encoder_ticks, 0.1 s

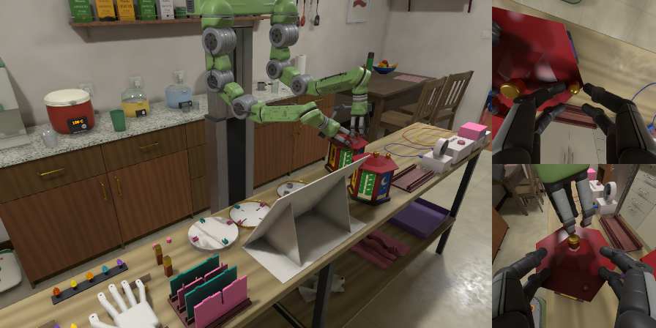R joints -16 -2 44 60 77 -91 52, 539 126 180, 14 81 -57, 98 -17 0, 80, tips 18 -48 147, 18 48 147, -18 48 147, -18 -47 147. L joints 4 -8 67 54 44 -128 -35, 557 242 174, 17 4 -98, -25 97 0, 26, tips 18 21 146, 18 -21 147, -18 -21 147, -18 21 146. Torso joints 828. Base. Camera 1258 -1021 709, -68 57 -46, 64 77 0
1868,2022,2553,2729,2921,1011,2639,80,18,-48,147,18,48,147,-18,48,147,-18,-47,147,2098,1953,2808,2658,2545,596,1648,26,18,21,146,18,-21,147,-18,-21,147,-18,21,146,828,0,0,2048

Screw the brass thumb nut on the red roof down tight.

1868,2022,2549,2726,2917,1013,2636,80,18,-48,147,18,47,147,-18,47,147,-18,-48,147,2080,1954,2851,2589,2491,597,1964,26,18,21,146,18,-21,146,-18,-21,146,-18,21,146,828,0,0,2048
